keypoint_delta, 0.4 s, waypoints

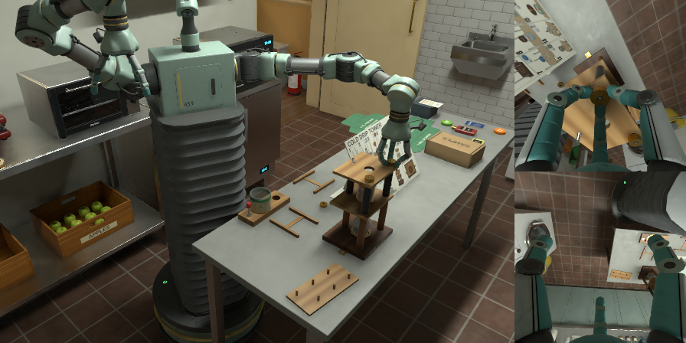R -355 394 1130, 0 100 0, 92 0 38, 142, tips 0 -82 147, 71 41 147, -71 41 147. L 436 702 1254, 0 100 1, 70 1 -71, 22, tips 0 19 145, 15 -13 146, -15 -9 146. Base. Camera 1001, 0 51 86, 100 1 0

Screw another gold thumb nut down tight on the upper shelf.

R500500500 L501499501496499476502499520t500462473i460533453m542523458 B500500500
